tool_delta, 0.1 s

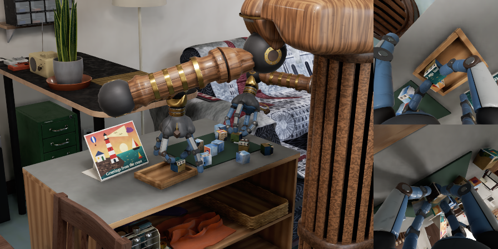R 227 808 2243, -30 77 -57, -36 -64 -68, 38, tips 0 -29 179, 29 0 180, 0 29 179, -30 0 179. L -34 783 1858, 1 100 0, -70 0 -72, 33, tips 0 25 163, 115 0 177, 0 -27 163, -116 0 177. Base. Camera 857, 0 33 95, 100 0 0

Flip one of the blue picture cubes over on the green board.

R500497502500500500493t500504498i491500496m500492496r508500496 L497500507500500500486t500494496i501500500m500510494r500500500 B500500500
